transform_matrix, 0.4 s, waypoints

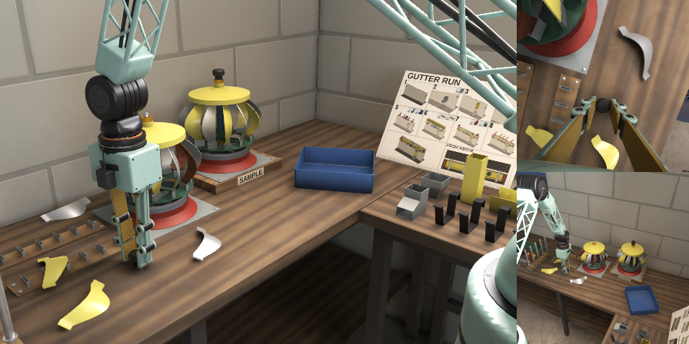R 779 136 813, 0 0 -100, -99 -16 0, 33. Base. Camera -42 624 1371, 64 -67 -38, -73 -69 -1
matrix: 0.159 -0.987 0.000 0.779 -0.987 -0.159 -0.004 0.136 0.004 0.001 -1.000 0.813; gripper: 0.033
base: 0.000 0.000 0.000

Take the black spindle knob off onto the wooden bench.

matrix: 0.162 -0.987 0.002 0.779 -0.987 -0.162 0.000 0.136 0.000 -0.002 -1.000 0.810; gripper: 0.048
